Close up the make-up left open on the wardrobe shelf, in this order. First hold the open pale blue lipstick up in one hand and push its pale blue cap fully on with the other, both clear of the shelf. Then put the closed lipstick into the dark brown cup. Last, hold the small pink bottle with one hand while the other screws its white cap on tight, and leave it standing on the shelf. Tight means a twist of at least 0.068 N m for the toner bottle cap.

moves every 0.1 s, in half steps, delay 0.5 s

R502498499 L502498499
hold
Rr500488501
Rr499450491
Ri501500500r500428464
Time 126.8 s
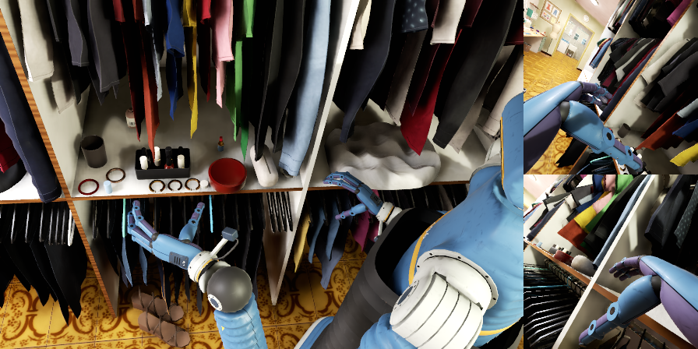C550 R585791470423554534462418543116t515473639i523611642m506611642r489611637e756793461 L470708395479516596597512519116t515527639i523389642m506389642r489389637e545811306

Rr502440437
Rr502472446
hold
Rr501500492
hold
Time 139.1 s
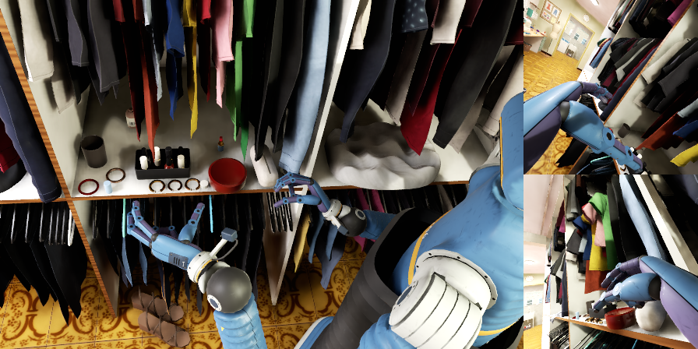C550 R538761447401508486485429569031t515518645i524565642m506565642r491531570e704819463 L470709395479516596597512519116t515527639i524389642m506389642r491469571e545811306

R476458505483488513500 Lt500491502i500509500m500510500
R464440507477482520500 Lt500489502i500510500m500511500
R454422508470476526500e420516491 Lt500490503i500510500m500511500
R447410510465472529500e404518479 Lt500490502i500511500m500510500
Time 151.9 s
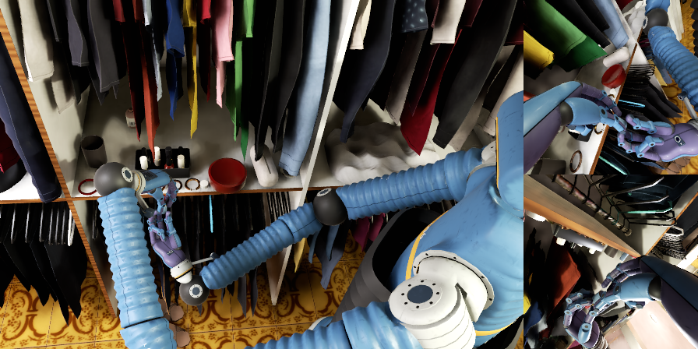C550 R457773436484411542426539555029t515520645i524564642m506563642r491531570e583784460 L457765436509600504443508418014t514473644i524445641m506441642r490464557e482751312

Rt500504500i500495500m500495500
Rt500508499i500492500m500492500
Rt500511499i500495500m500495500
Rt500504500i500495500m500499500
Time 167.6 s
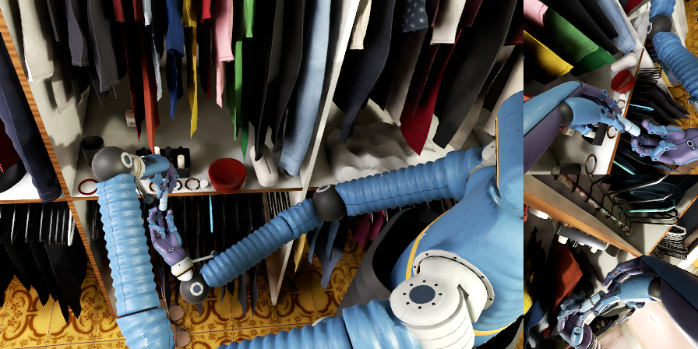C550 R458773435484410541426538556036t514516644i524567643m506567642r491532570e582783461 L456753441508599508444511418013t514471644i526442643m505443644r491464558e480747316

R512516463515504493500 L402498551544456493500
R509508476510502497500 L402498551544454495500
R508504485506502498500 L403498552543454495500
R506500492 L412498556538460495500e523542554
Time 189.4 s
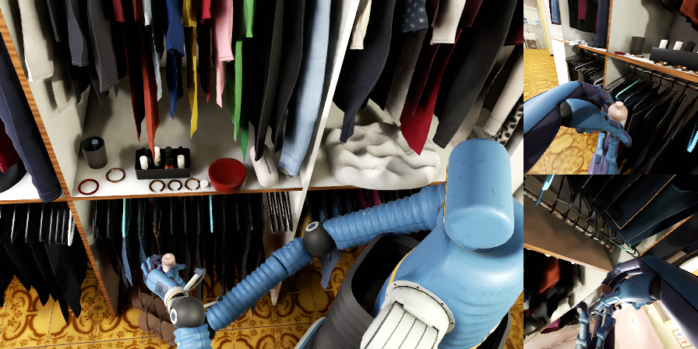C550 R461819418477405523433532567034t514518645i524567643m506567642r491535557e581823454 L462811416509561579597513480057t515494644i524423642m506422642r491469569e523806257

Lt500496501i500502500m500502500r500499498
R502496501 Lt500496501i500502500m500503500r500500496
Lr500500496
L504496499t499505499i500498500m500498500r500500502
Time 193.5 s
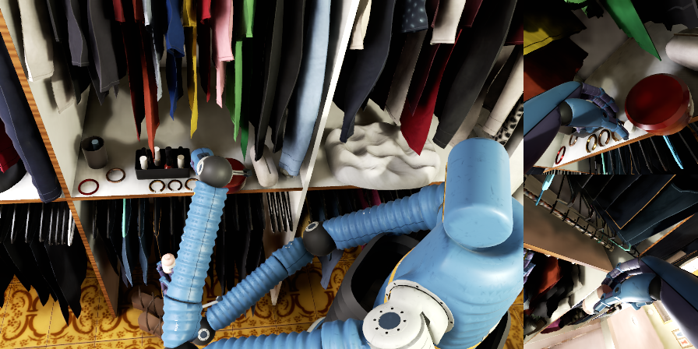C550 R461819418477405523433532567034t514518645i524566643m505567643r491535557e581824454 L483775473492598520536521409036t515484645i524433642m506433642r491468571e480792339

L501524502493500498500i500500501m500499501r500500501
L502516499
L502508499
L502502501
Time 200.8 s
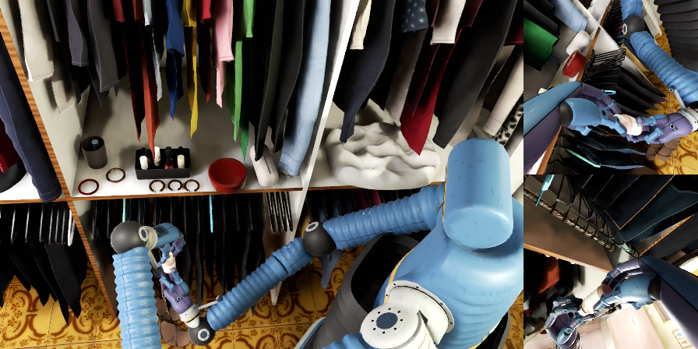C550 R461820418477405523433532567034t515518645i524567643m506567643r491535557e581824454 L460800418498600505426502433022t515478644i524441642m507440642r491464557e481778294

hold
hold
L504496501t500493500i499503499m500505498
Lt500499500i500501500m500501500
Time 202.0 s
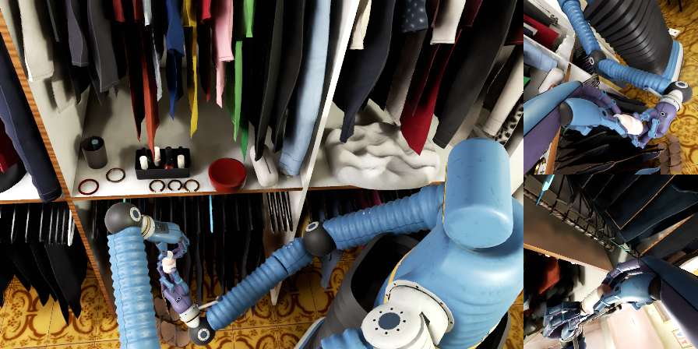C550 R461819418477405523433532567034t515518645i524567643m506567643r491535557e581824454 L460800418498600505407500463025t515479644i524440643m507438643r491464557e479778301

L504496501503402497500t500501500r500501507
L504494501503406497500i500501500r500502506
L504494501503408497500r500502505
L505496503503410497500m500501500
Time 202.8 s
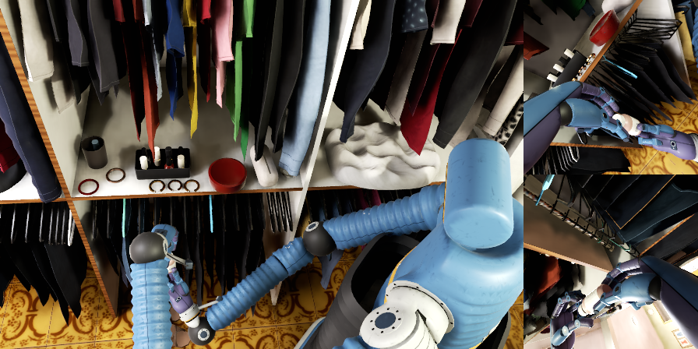C550 R461819418477405523433532567034t515518645i524567643m506567643r491535557e581823454 L461800417498600504500504400040t515486644i524431642m507431642r491468568e486774278

L503496503501410498500e488540562
L502496501499420498500
L502496501499430498500
L504494501498454499500
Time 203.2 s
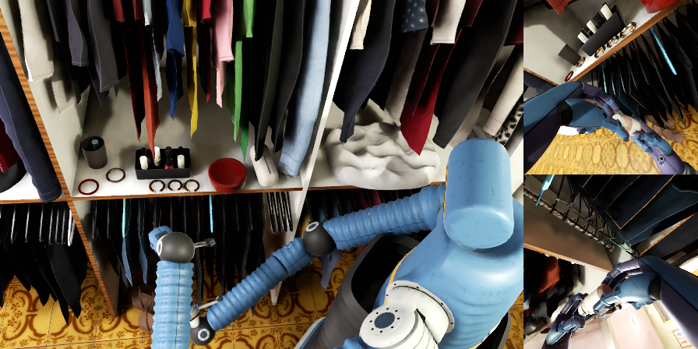C550 R461819418477405523433532567034t515518645i524567643m506567643r491535557e581823454 L461800418499600505562504422039t515486644i524431642m507432642r491469570e488775277

hold
R504496499 L502496499498496501500
hold
hold
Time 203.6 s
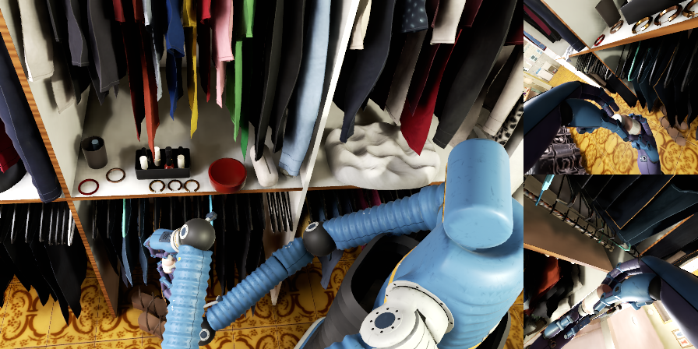C550 R461819418477405523433532567034t515518645i524567643m506567643r491535557e581824454 L461800418499600506596503473039t515486644i524431642m507432642r491469570e485784289

L502496501496500501500t500498500i500502500m500502500
L501496504494500500500t500494500i500505500m500505500
Lt500491500i500508500m500508500
R502496501 L502496501498500501500t500489500i500510500
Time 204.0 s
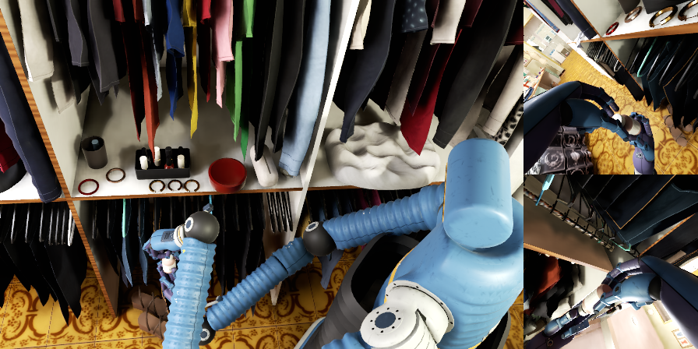C550 R461819418477405523433532567034t515518645i524567643m506567643r491535557e581824454 L461800418498600505599502487039t515486644i524431642m507432642r491469570e484787295

Rt503522500i497485495 Lt500499500i500505500m500505500
Lt500502500i500504500m499500499
Lt500492500i499502499m499505498r500500499
Lt501481500i498505498m499507497r500499497
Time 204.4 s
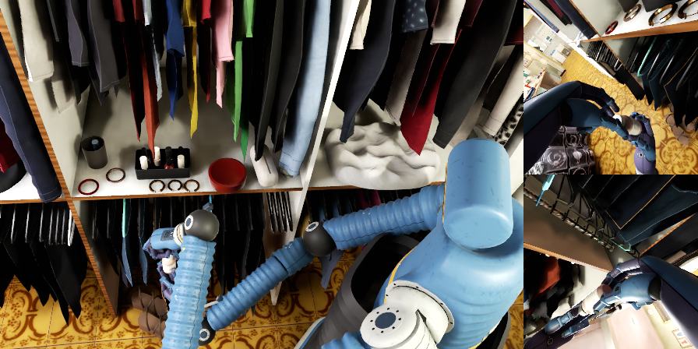C550 R461819418477405523433532567034t515518645i524567643m506567643r491535557e581824454 L461800418499600503599502487029t515481644i524436642m507437642r491469570e484787297

Lt501477500i498506497m500509497r500500496
Lt501484500m500507497r500500496
Lm500508497r500499496
Lm500509496r500499496
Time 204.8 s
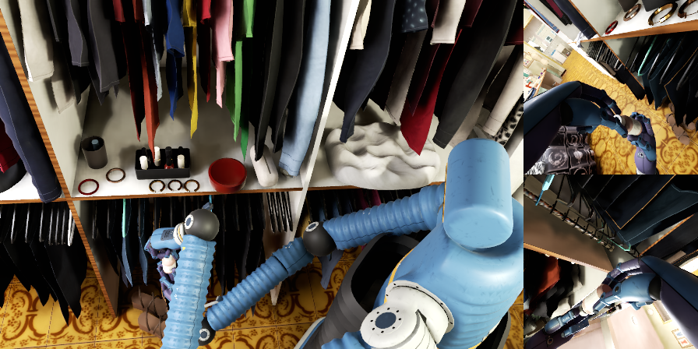C550 R461819418477405523433532567034t515518645i524567643m506567643r491535557e581824454 L461800418498600502599502487025t515480644i524442642m506439642r491469570e484787297

Lr500499497
Lr500499497
Rt501522500
L502496501500510500500t500484500r500499497
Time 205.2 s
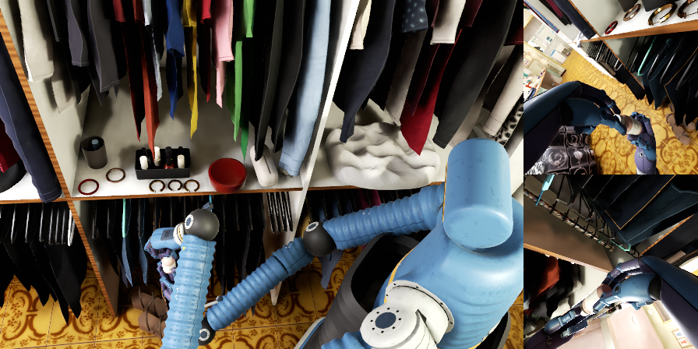C550 R461819418477405523433532567034t516518645i524567643m506567643r491535557e581824454 L461800418498600502599502487021t515475645i523441642m506438642r491468565e484787297

L502498501500528500500t500483499r500499498
L502498499499546502500i499507497r500498498
R502494499 L502496499499556502500t500482499i499508497m500510496e509468439
L502496499501564502500t501479499i499509497m500511496
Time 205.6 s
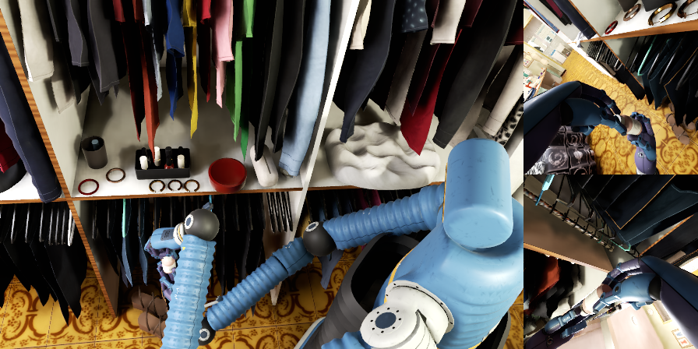C550 R461819418477405523433532567034t516518645i524567643m506567643r491535557e581824454 L461800418498600502599502487021t515476645i523441642m506439642r491467561e484787297

L502496499500572500500
L502500499500580500500
L502498499501584502500t501479499m500511495
L502496499501588502500
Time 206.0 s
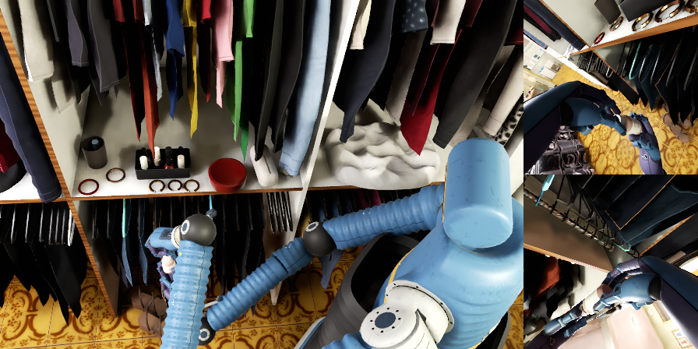C550 R461820418477405523433532567034t515518645i524567643m506567643r491535557e581824454 L461800418498600502593502464021t514476644i523441641m506439642r491465558e484785292

L502496501501592502500
L501498502500594500500
L501498502500596500500
L501496502500594500500
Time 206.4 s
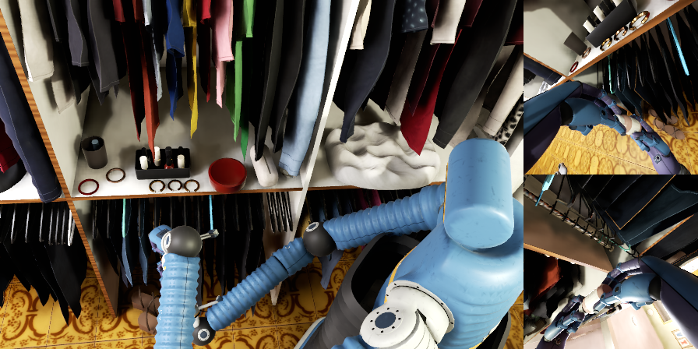C550 R461820418477405523433532567034t515518645i524567643m506567643r491535557e581824454 L461800418498600501562502421020t514476644i524442641m506439642r491464558e486777281

L502496501499592502500
L502498501499588502500
L502498501498584501500
L502496501498578501500
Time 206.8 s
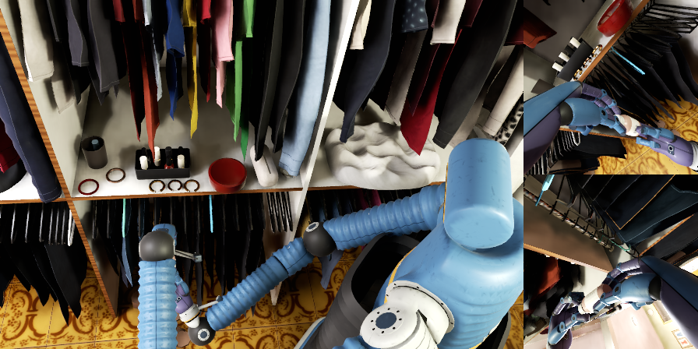C550 R461820418477405523433532567034t515518645i524567643m506567643r491535557e581824454 L461800418498600502491501400020t514476644i524442642m506439642r491464558e485773279

L505496503498572501500
L505498503498562501500
L502498501498554501500
L502498501498540501500
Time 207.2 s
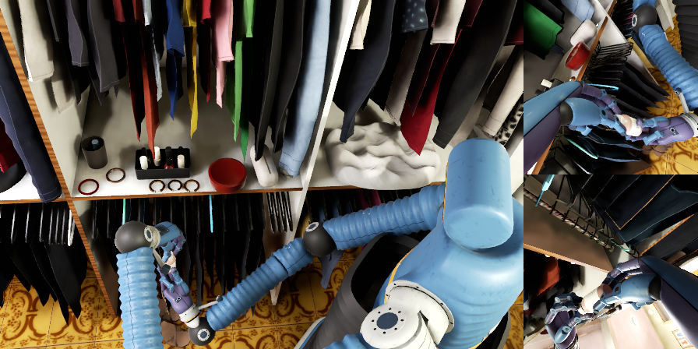C550 R461820418477405523433532567034t515518645i524567643m506567643r491535557e581824454 L461800418497600502434500425020t515476644i524442642m506439642r491464558e481776290

Lt495481499m500511495
L502498499498506501500
L502496499i499503499m500513495
hold
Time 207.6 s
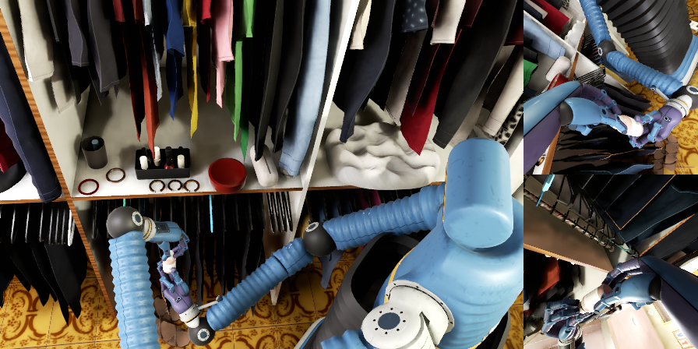C550 R461820418477405523433532567034t514518645i524567643m507567643r491535557e581824454 L461800418498600503409499458018t518474645i524443641m506439642r491464558e479777299

Lt497488499i500501500m500511496
Lt499496500i500501500m500504499
Lt500501500i500500499m499500500
Li500500499m500499499
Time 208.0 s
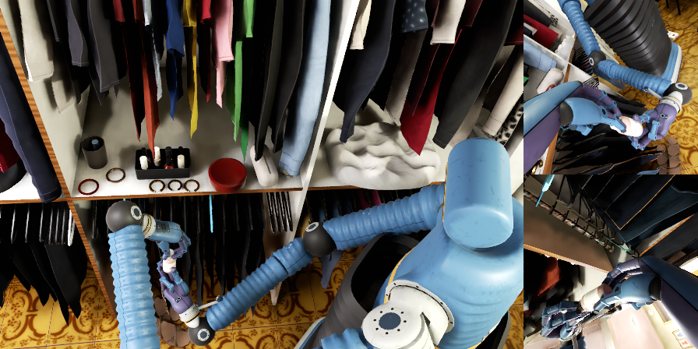C550 R461819418477405523433533567034t514518645i524567643m507567643r491535557e581824454 L461800418498600503405499470014t516471645i523446640m506438642r491464558e478777304

Lt499500500i500499499m500499499
Lt499500500i500499500m500499500
Lt499502500i500497500m500497500
Lt498509500i500492501m500493500r500502503
Lt497513500i500488502r500503507
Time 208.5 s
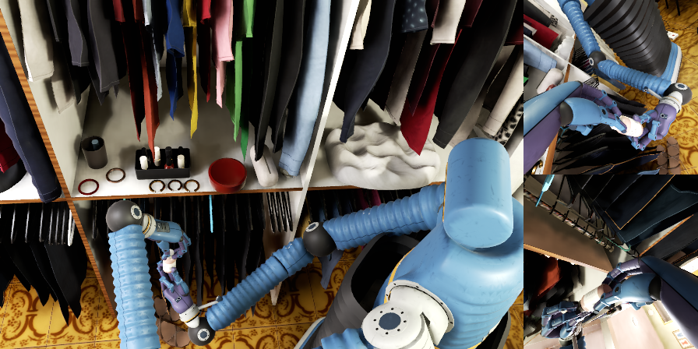C550 R461819418477405523433533567034t515518645i524567643m506567643r491535557e581824454 L461800418498600503405499470017t517473645i523445641m506437643r491464558e478777304

L502496501t497513499m500497500r500504508
Lt499506499i500496501m500501500r500501507
L502488499t500503499i500497500m500498499r500501505
L502478499t500501500i500496500m500497500r500500504
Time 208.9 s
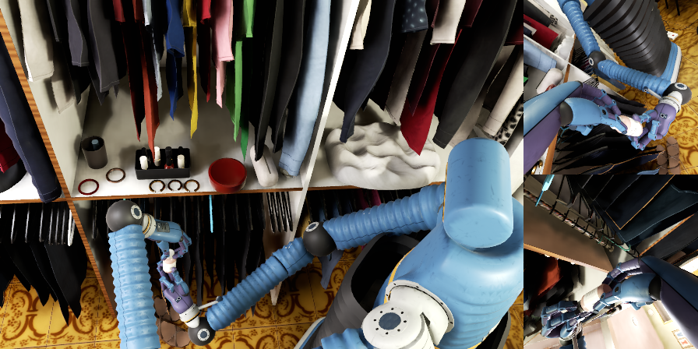C550 R461819418477405523433533567034t515518645i524567643m506567643r491535557e581824454 L461800418498600503405499470022t517475645i524442640m506434642r491464558e478777304

Ri498485496m499486494 L500470500497494497500t500505500i500493500m500494500e494488502
L499468502495484491500t500506499i500493500m500494500
L494474502493472483500m500496500
L490482501489460478500m500499500
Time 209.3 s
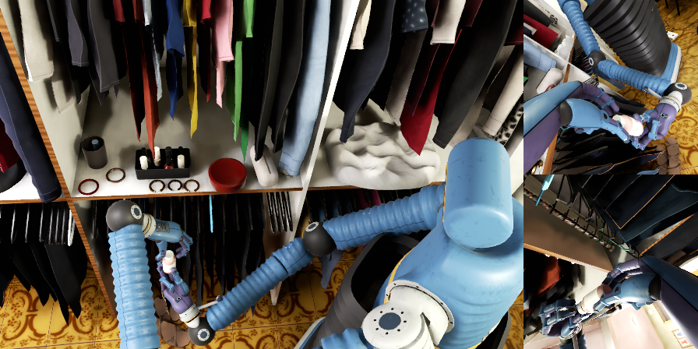C550 R461819418477405523433532567034t515518645i524567643m506567643r491535557e581824454 L461800418498600502405499470043t514489644i524432642m506430642r491468567e478777304

L488492502486452475500
L486498502486448473500
L485502500487446471500
L485502500487446471500e508502472
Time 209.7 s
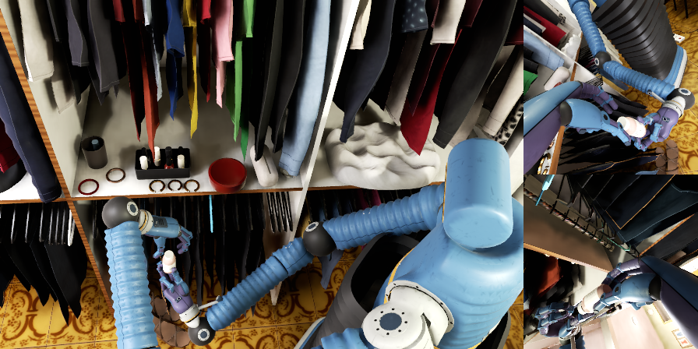C550 R461819418477405523433532567034t515518645i524567643m505567643r491535557e581824454 L460795418503600500407502463055t515493644i524424642m506423642r491468570e477775304

L487504498485446471500
L486506496485446471500
L486514494487446471500
L485516492487446472500
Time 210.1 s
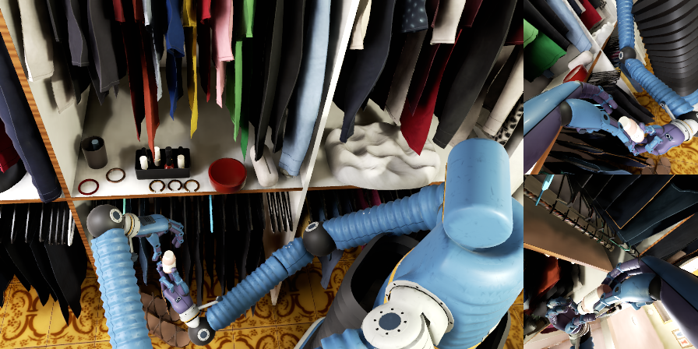C550 R461819418477405523433532567034t515518645i524567643m505567643r491535557e581824454 L458794418523597495428514432055t515493644i524423642m506423642r491468570e477776303

L486522488486448473500
L487522485485448471500
Rt501521499 L489524485487446471500
L489524485487446472500e522490443
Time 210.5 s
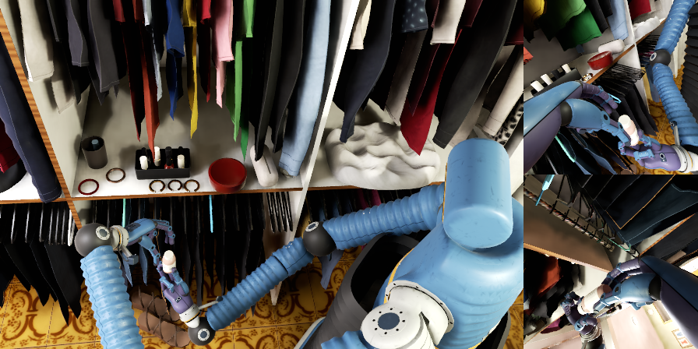C550 R461819418477405523433532567034t515518645i524567643m505567643r491535557e581824454 L456795418545589499464517409055t515493644i524423642m506423642r491468570e479776296

L490522486488450474500e518482449
L492518488489456476500e516486457
L495514491491468484500
L498508494495480489500
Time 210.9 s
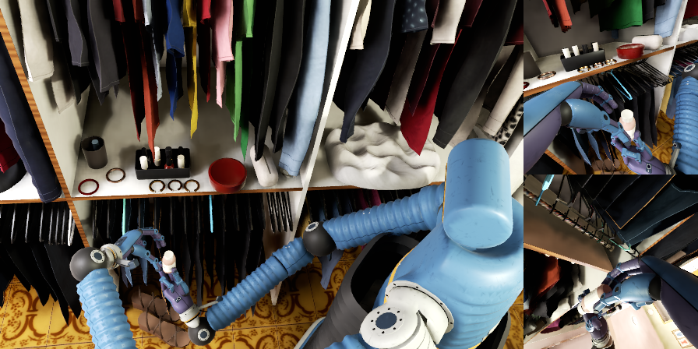C550 R461819418477405523433532567034t515518645i524567643m505567643r491535557e581824454 L453800416562578511504511401055t515493644i524423642m506423642r491468570e483777286

L499502498496490495500
hold
hold
hold
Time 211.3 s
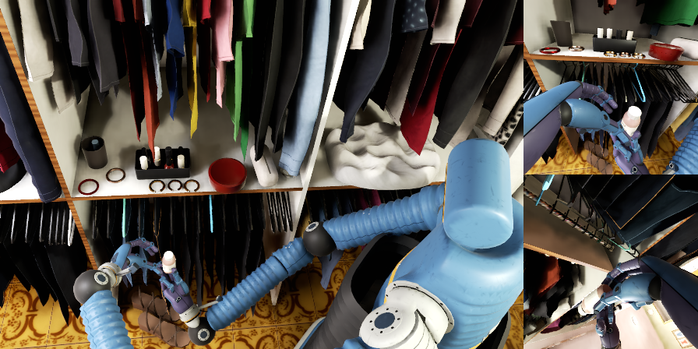C550 R461819418477405523433532567034t514518645i524567643m505567643r491535557e581824454 L451804414569567528539498408055t515493644i524423642m506423642r491468570e488773275

L511498501504500501500t500501500
L520502504508500500500t500499500i500501500m500502500
L532506509510500497500t500497501m500501500
L540508513510500499500t500490502i500504500m500504499r500500498
L540510515508500500500t500499500i500501500m500501500r500501500
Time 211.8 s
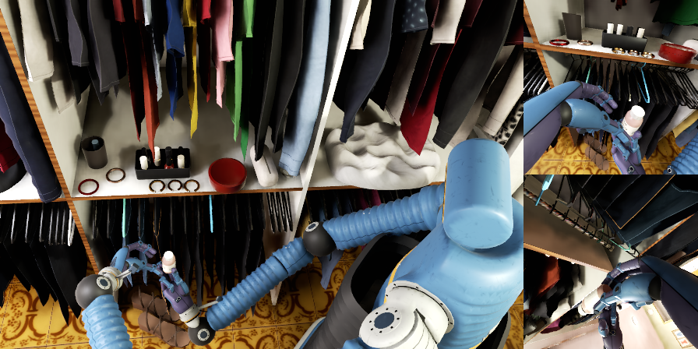C550 R461819418477405523433532567034t514518645i524567643m505567643r491535557e581824454 L451805414569566531545495411055t515493644i524423642m506423642r491468570e489772273

L538508516506500498500t500503499r500500501
L529504512r500500501
L519500509t500503499
L510498505
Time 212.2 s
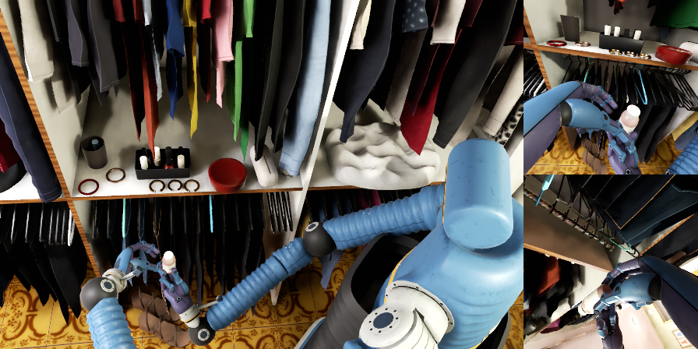C550 R461819418477405523433532567034t514518645i524567643m505567643r491535557e581824454 L454806415569564534545499411054t515492644i524423642m506424642r491468570e490774271

Lt501501500
hold
Lt501500500i500503500m500503500
Rt500522500 Li500507500m500507500
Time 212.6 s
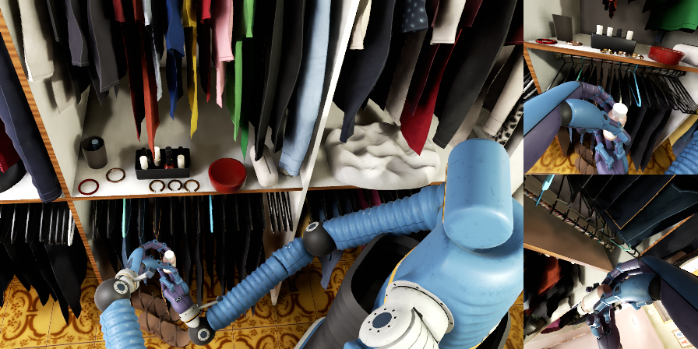C550 R461819418477405523433532567034t515518645i524567643m505567643r491535557e581824454 L461809418570562536545502411052t514492644i524424642m506425642r491469571e492776270

Li500509500m500510500
Li500510500m500511500
Li500505500m500499500
Li500505500m500498499
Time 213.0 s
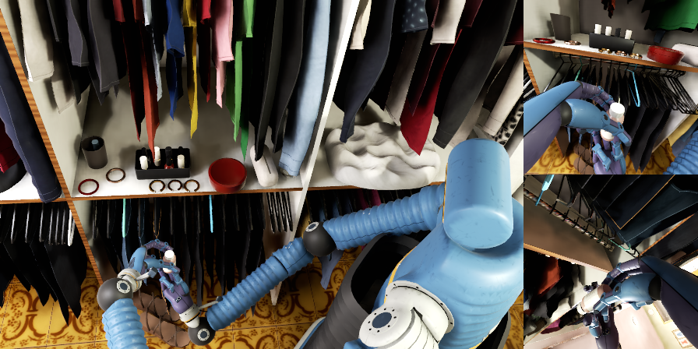C550 R461819418477405523433532567034t515518645i524567643m505567643r491535557e581824454 L462809418570561536545502411054t515494644i524424642m506425642r491469570e492776270

Lt500494501i500501499m500504498
Lt500486502i499505498m500510497r500499497
Lt501478502i499508497m500513496r500500496
Lt501478502i498510497r500500496
